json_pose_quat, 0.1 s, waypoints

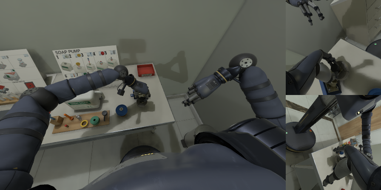R 313 -340 1003, 31 14 -94, -41 91 0, 96, tips 15 -12 123, 24 105 124, 6 106 125, -10 40 66, -21 39 60. L 440 -104 901, 0 1 -100, 36 93 0, 24, tips 14 -27 124, 24 -66 126, 6 -65 125, -9 -40 59, -21 -40 54. Base. Head -16 55. Camera 119 -19 1415, 55 -16 -82, -27 -96 0
{"right": {"position": [0.313, -0.340, 1.003], "rotation": [0.171, -0.205, 0.963, 0.037], "gripper": 0.096, "thumb": [0.015, -0.012, 0.123], "index": [0.024, 0.105, 0.124], "middle": [0.006, 0.106, 0.125], "ring": [-0.010, 0.040, 0.066], "little": [-0.021, 0.039, 0.060]}, "left": {"position": [0.440, -0.104, 0.901], "rotation": [0.002, -0.185, -0.983, -0.003], "gripper": 0.024, "thumb": [0.014, -0.027, 0.124], "index": [0.024, -0.066, 0.126], "middle": [0.006, -0.065, 0.125], "ring": [-0.009, -0.040, 0.059], "little": [-0.021, -0.040, 0.054]}, "base": [0.000, 0.000, 0.000], "head": [-0.276, 0.961]}

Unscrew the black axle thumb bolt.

{"right": {"rotation": [0.166, -0.204, 0.964, 0.037], "index": [0.023, 0.106, 0.124]}, "left": {"position": [0.439, -0.104, 0.901], "rotation": [-0.002, -0.081, -0.997, -0.002], "gripper": 0.009, "thumb": [0.017, -0.042, 0.120], "index": [0.023, -0.056, 0.122], "middle": [0.006, -0.058, 0.122], "ring": [-0.010, -0.040, 0.058], "little": [-0.021, -0.041, 0.053]}, "base": [0.000, 0.000, -0.001]}
